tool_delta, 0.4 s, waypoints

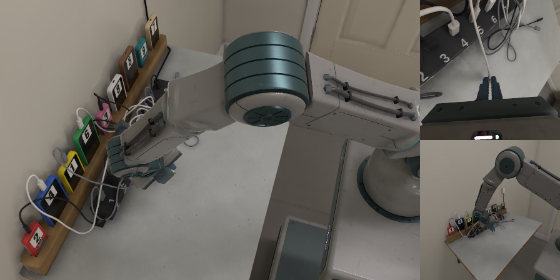R -100 850 531, 23 87 43, 72 -45 53, 6. Base. Camera 891, 0 81 58, 100 1 0

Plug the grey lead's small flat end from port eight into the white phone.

R491504502485506519494 B500500500
